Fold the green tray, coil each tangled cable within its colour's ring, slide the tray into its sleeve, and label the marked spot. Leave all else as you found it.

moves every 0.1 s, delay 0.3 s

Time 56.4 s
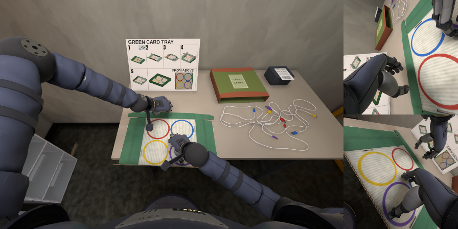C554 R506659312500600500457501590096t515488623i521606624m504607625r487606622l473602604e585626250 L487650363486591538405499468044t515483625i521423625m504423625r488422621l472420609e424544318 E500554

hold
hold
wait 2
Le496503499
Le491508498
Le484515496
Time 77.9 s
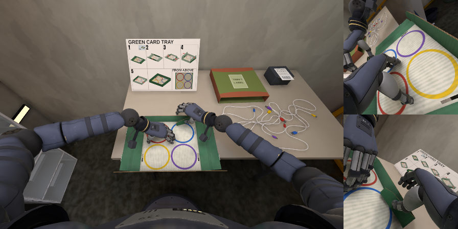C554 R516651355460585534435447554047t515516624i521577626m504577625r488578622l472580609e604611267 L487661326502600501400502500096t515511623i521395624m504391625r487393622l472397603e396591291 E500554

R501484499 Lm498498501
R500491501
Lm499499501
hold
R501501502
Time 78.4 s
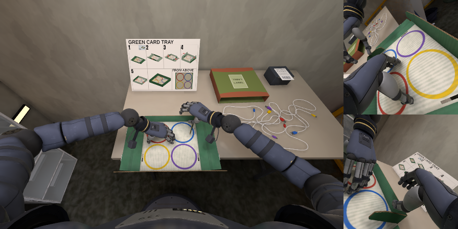C554 R519643351460585534435447554046t515516624i521577626m504577625r488578622l472580609e607610264 L487661326502600501400502500096t515511623i521395624m504391625r487393622l472397603e396591291 E500554

Lm499500501
hold
Lm499501501
R501501500
R504502490
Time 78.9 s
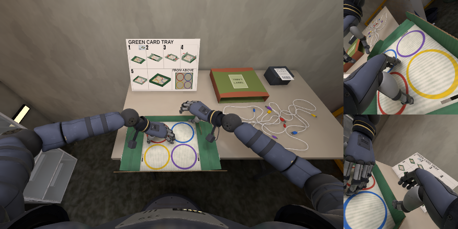C554 R519642351459585534435447554046t515516624i521577626m504577625r488578622l472580609e607609264 L487661326502600501400503499096t515511623i521395624m504392625r487393622l472397603e396591291 E500554

R509502476 Lm499502501
R514503462
R517503453
R518504449
R518504448 Lm499503502
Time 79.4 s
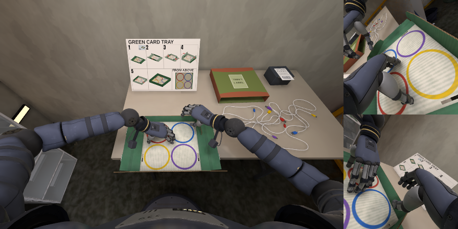C554 R521642344460585534435447554046t515516624i521577626m504577625r488578622l472580609e610609259 L487661326502600501400502500096t516511623i521395624m504392625r487393622l472397603e396591291 E500554

R518504449
R518504449
R517504449
R517504449 Lt500497500m499504502
R518505449
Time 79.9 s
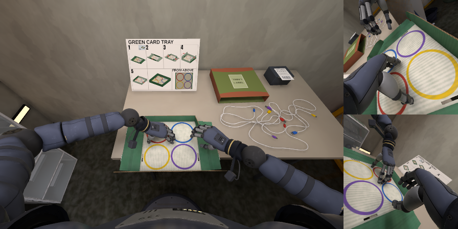C554 R530643316459585534435447554046t515516624i521577626m504577625r488578622l472580609e622600237 L487661326502600501400502500096t516511623i521395624m504392625r487393622l472397603e396591291 E500554

R517506450
R513518464 Lt500497501
R509532483
R507524511 Lt500497501m500504503
R506504534
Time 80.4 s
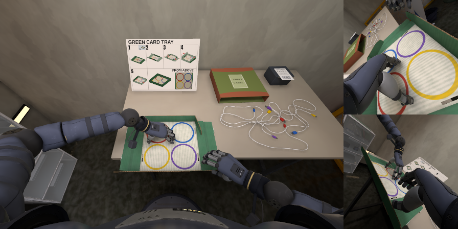C554 R539646289459585534435447554046t515516624i521577626m504577625r488578622l473580609e630582218 L487661326502600501400502500096t515511622i521395624m504393625r487393622l472397603e396591292 E500554

R497492543
R484491542 Lm499504502
R470492532
R460495521 Lm499504501
R456499504t499501500
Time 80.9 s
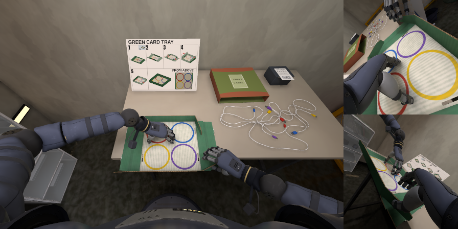C554 R540651299459585534435447554046t516516624i521577626m504577625r488578622l472580609e631584226 L487661326503600501400503499096t515511623i521395624m504394626r487393622l472397603e396591291 E500554

R457502491
R466505482
R477506480e473517471
R489505486e485507480
Rt501500500e495502492
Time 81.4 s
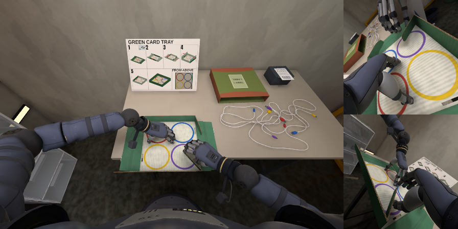C554 R518650302460585534435447554046t514516624i521577626m504577625r488578622l472580609e612609221 L487661326503600501400503499096t515511623i521395624m504394625r487393622l472397603e396591291 E500554

R504499506 Lm500504502
R509497513
R510489515
R508481513
R505479508
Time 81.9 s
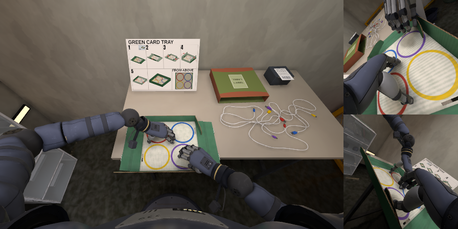C554 R516651300460585534435447554045t515517624i521577626m504577625r488578622l472580609e608611217 L487661326503600501400503499096t515511623i521395624m504393625r487393622l472397603e396591291 E500554

R502482504
R501489502
hold
R500500501
hold
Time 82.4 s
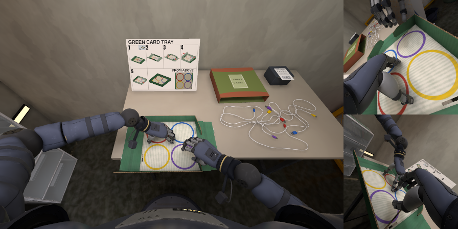C554 R519641304459585534435447554046t515517624i521577626m504577625r488578622l472580609e612608221 L487661326503600501400503499096t515510623i521395624m504393625r487393622l472397603e396591291 E500554

hold
hold
R500501502
R501501503
R501501503
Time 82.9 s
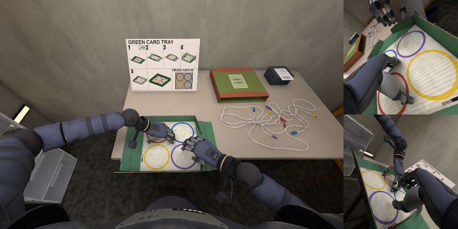C554 R519641303459585534435447554046t515517624i521577626m504577625r488578622l472580609e612608220 L487661326503600501400503499096t515511623i521395624m504393625r487393622l472397603e396591291 E500554

hold
hold
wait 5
R505499499500494501500
R511497496500487501500
R515496496500485501500 Lm500505501
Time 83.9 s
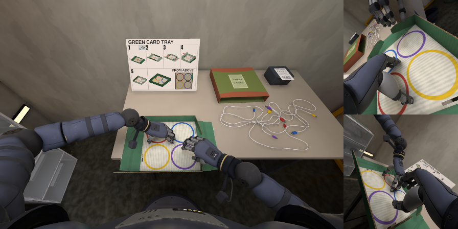C554 R519641304459585534435447554046t515517624i521577626m504577625r488578622l472580609e612608221 L487661326503600501400503499096t515511623i521395624m504393625r487393622l472397603e396591291 E500554

R510497497500487501500
R506498498500491501500
R510500500500495500500
R511501500499496499500
R509500500499496500500
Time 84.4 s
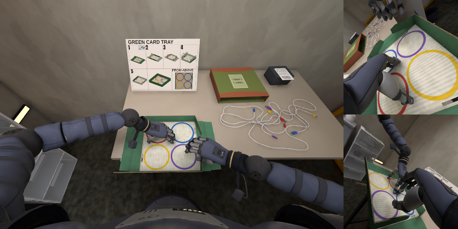C554 R523639301452584526426445539046t515517624i521577626m504577625r488578622l472580609e628590241 L487661326502600501400502499096t515511623i521395624m504394625r487393622l472397603e396591291 E500554

R508500499500495500500e503473524 Lm500505503
R509500499500495500500
R508500499500495500500
R508500498499494500500
R508500499499494500500
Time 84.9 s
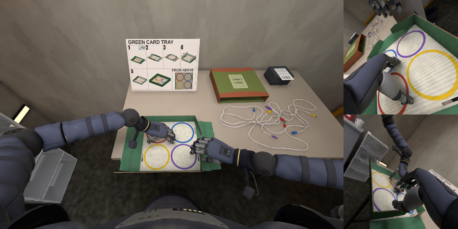C554 R529639300450584522423445532046t515517624i521577626m504577625r488578622l472580609e634570259 L487662326503600501400503499096t515511623i521395624m504394625r487393622l472397603e396591291 E500554

R507500500500494500500
R507500499500494500500 Lm500504502
R518502498500495501500e504489495
R536507498500497501500e507491481
R549513498500498502500e508494474
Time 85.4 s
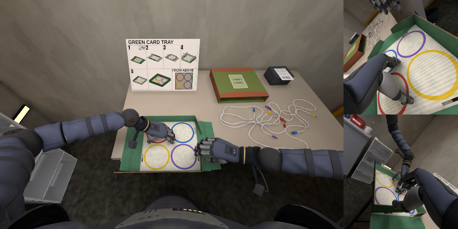C554 R533639299448584517420445524046t515517624i521577626m504577625r488578622l472580609e634563263 L487661326503600501400503499096t515510623i521395624m504394625r487393622l472397603e396591291 E500554

R551516498500499503500e506498475
R542523498500499504500e501506491
R526533499501500507500e495519509 Lm499505501
R513539501502500509500e490528521
R505541501502500509500
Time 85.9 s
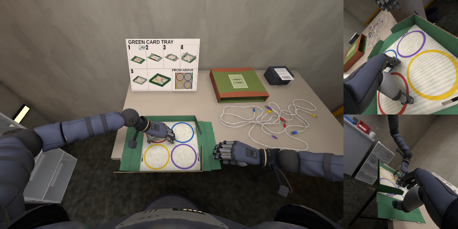C554 R555645297443581515422441521046t515517624i521577626m504577625r488578622l472580609e637561253 L487661326503600502400503499096t515510623i521395624m504394626r487393622l472397603e396591291 E500554

R497534501502500507500
R486523501502500505500 Lm500504502
R482508501
R484493502
R489483504499500498500
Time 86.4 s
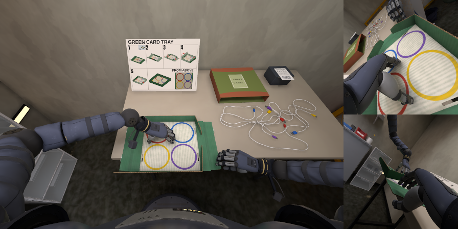C554 R555663296432571518431430518046t515517624i521577626m504577625r488578622l472580609e630576263 L487661326502600501400502499096t515511623i521395624m504394625r487393622l472397603e396591291 E500554

R492478505499500496500
R491475508498500494500
R488474512498500492500
R484475516497500490500
R480476520497500489500t499504500
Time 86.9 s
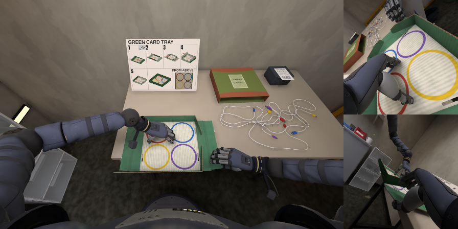C554 R549655298436575517428433519048t515514625i521577626m504577625r488578622l472580609e632571261 L487661326502600501400502499096t515511623i521395624m504394625r487393622l472397603e396591291 E500554

R477478523497500489500t499506500 Lm500504503
R475482524497500489500
R473486524498500491500t499509499
R473489523498500493500t499509499
R474493520498500494500t499509499
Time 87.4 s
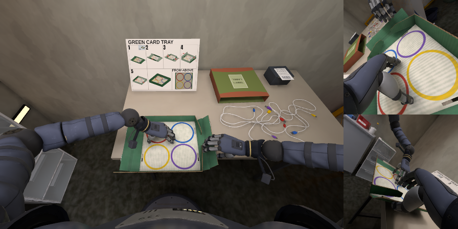C554 R539643308452587513416450522050t516512625i521577626m504577625r488578622l472580609e633563266 L487661326503600502400503499096t515510623i521395624m504394626r487393622l472397603e396591291 E500554

R476496518499500496500t499508499 Lt500498500m499504501
R482499512499500498500
R491500507
R503501504500500499500
R515502504500500499500
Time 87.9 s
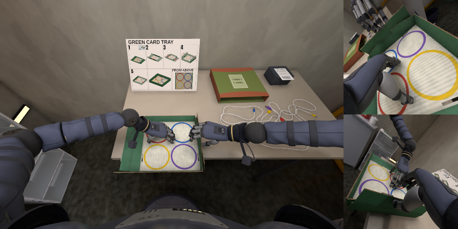C554 R528640317460591511412459523045t515517624i521577626m504577625r488578622l472580609e627560279 L487661326503600501400503499096t515510623i521395624m504394626r487393622l472397603e396591291 E500554

R525503505500500499500t500503500 Lt501498501
R532504506499500498500e506486492
R531504506t500501500e506486492
R526503506t500500501e506491491
R517502504500500499500t500499500e504496493
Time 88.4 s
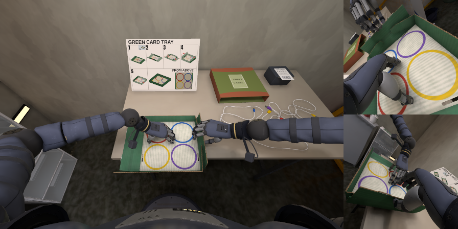C554 R534640318462592511411461524042t515520624i521577626m504577625r488578622l472580609e627557280 L487661326503600501400503500096t515511622i521395624m504394625r487393622l472397603e396591291 E500554

R508502502t500498500e502497497
Rt500497500e500499500
hold
Lm500503502
hold
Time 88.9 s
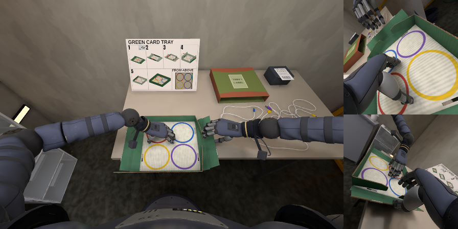C554 R544641320464593510411462524045t515518624i521577626m504577625r488578622l472580609e629553276 L487661326503600501400503500096t515510623i521395624m504394625r487393622l472397603e396591291 E500554

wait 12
Lt500498500
hold
hold
hold
hold
hold
Lm499504502
hold
hold
hold
hold
hold
hold
R511503503499496499500t501503500i500498500m500499500r500498500l500497500e499499501
R524506505499491499500t501514498i500493499m500496499e500498500
R535509506500486498500t501506499i500496499m500498499e501502497
R539513506500484498500t500498500i500501500m500499500e501510497
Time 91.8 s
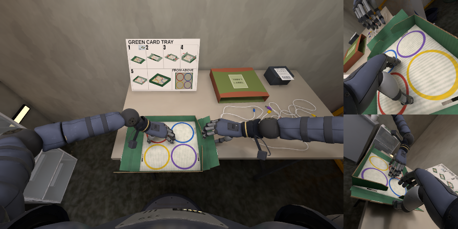C554 R544641320464593510410462523045t515517624i521577626m504577625r488578622l472580609e629553276 L487661326503600501400503500096t515510622i521395624m504393625r487393622l472397603e396591291 E500554

R530524505499487498500i500503501e496518505
R515532503499491498500e493523509 Lm500504501
R496520502e494518507 Lm500504501
R484503502t500499500e497508503 Lt501498501
R477491501500500500500e498497504
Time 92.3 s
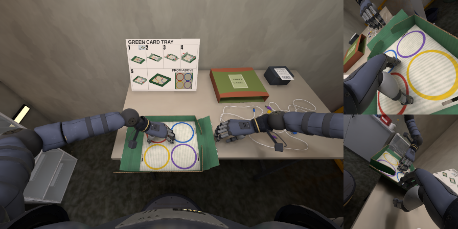C554 R560649321465594501406465502040t515520624i521575626m504575625r488576622l472577609e629556276 L487661326503600502400503499096t515510622i521395624m504394625r487393622l472397603e396591292 E500554

R475489500m499507502
R473490501m500509502
R474493501m500509503 Lm500502502
R475497501m500508502
R475498501
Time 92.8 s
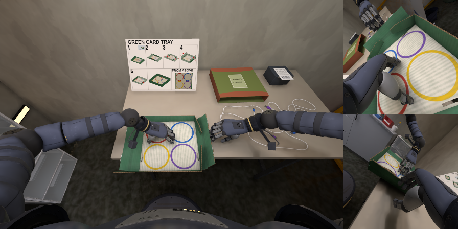C554 R551647322464593501407464499039t515519624i521575626m504572624r488575622l472577609e627559279 L487661326502600502400502499096t515511623i521395624m504394625r487393622l472397603e396591292 E500554

R476499501m499501501 Lt501498500
R477500501
R479503501m499501500
R480507501m500502500 Lm500503502
R483510501
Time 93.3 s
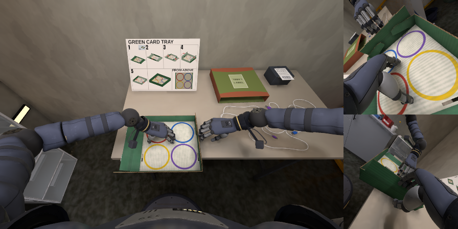C554 R539645321466594500406466500041t515519624i521575626m504575626r488575622l472577609e624559285 L487661326502600501400502500096t515510623i521395624m504394625r487393622l472397603e396591291 E500554

R486513501499500499500i500502500
R488517501500500494500i500503500m500504501
R490518501500500491500 Lm500503502
R494512501500500493500i500503500
hold
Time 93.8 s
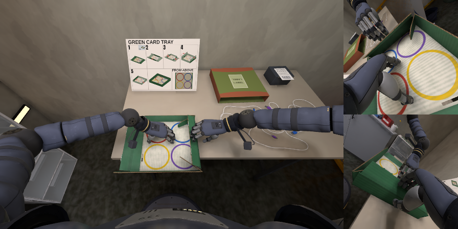C554 R532649322466594500406466500040t515519624i521573625m504575625r488575622l472577609e620561289 L487661326502600502400502499096t515510622i521395624m504394625r487393622l472397603e396591292 E500554

Ri500504501
R500506501
Ri500503501
Rm500504502
hold
hold
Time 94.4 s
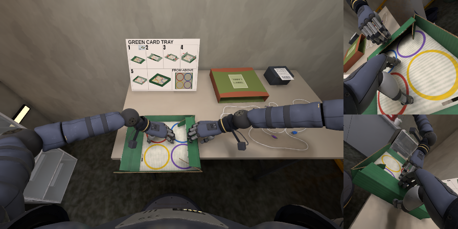C554 R530651322473596500404473499041t515519624i521575625m504575625r488575622l472577609e616560294 L487661326503600502400503499096t515510622i521395624m504394625r487393622l472397603e396591292 E500554

hold
Rm500504502
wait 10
Ri499502500m499505502
Rm499505503
hold
hold
Ri501499500
Ri501498500
hold
Rm500507503
hold
hold
hold
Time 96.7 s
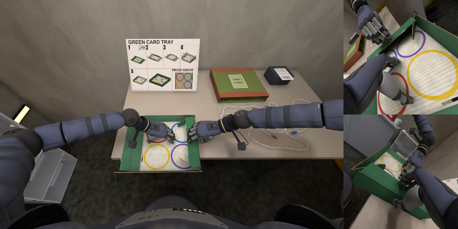C554 R530651322473596501404473499040t515519624i521575625m504574625r488575622l472577609e616560294 L487661326503600502400503499096t515510622i521395624m504394625r487393622l472397603e396591292 E500554

R507498501499501503500
R514491501499500506500
R521489502499500505500m499505501
R524491501500500503500m499502500 Lm499503501
R524493502
R521495502m500499499
R513498502m501498499
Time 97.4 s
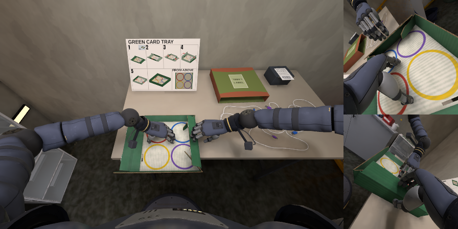C554 R536647321466594500406466500044t515519624i521575625m504580628r488575622l472577609e623560286 L487661326503600502400503499096t516510622i521395624m504393625r487393622l472397603e396591291 E500554

R505500501m501497499
hold
Rm500498499
Rm500498499
hold
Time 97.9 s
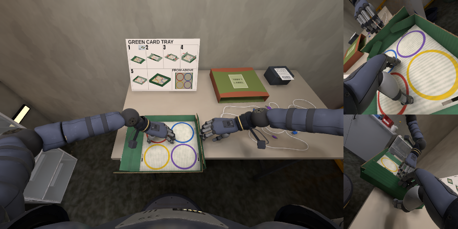C554 R543645322466594501406466500042t515519624i521575625m504577626r488575622l472577609e625559282 L487661326502600501400502500096t515510622i521395624m504393625r487393622l472397603e396591291 E500554

hold
hold
Lm500504502
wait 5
Lm500504503
hold
Rm500501501
Lt500498500
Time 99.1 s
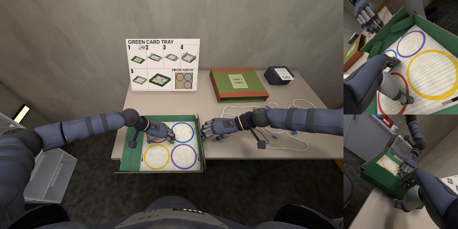C554 R543645321466594500406466500041t515519624i521575625m504574625r488575622l472577609e625559282 L487661326502600501400502499096t516510622i521395624m504394625r487393622l472397603e396591291 E500554

hold
Lm499503501
Lt500497501
hold
Lm499504501
Lt500497501
Lt500498501
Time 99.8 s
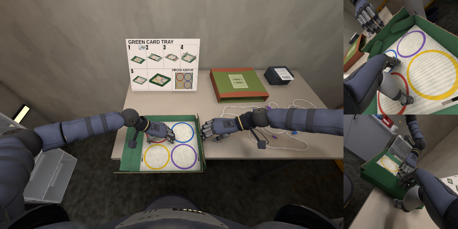C554 R543645321466594501406466500041t515519624i521575625m504575626r488575622l472577609e625559282 L487661326503600501400503499096t515510622i521395624m504393626r487393622l472397603e396591291 E500554

Rm500500499 Lt500498500
hold
Lm500503502
hold
Lt501497501
hold
Rm500501501
hold
R497500501 Lt500498500
R490501501
R483503501
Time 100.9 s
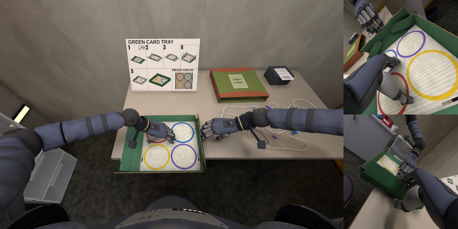C554 R543645321466594500406466500041t515519624i521575625m504575625r488575622l472577609e625559282 L487661326502600501400502499096t515510622i521395624m504394625r487393622l472397603e396591291 E500554

R480505501m500502500 Lt500497501
R481507501
R484510501
R487512501499500498500i500501500m500499500
R489514502499500494500m500499500 Lt500498500
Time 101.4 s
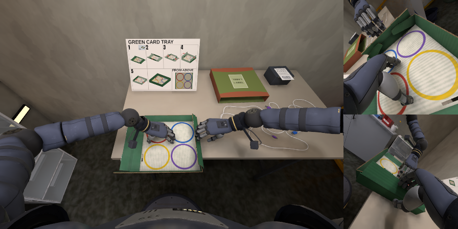C554 R536646321466594500406466499041t515519624i521574625m504575625r488575622l472577609e623560286 L487661326502600501400502499096t515510622i521395624m504393625r487393622l472397603e396591291 E500554

R490515501500500490500i500502500
R493513501500500485500
R496514501500500481500 Lt501497501
R498517501500500480500i500507502 Lt501498501
R501519501500501481500i500509503m500505503
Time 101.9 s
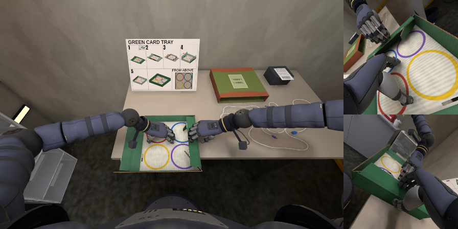C554 R530650322474597500403474499037t515519624i521571624m504572624r488575622l472577609e617560293 L487661327502600502400502499096t515510622i521395624m504394625r487393622l472397603e396591292 E500554

R504519502500501487500i500511504m500507503 Lm501503502
Ri500512504m500508503
Ri500512503m500508503 Lt502500500
Ri499513503
Ri499513503m499507503
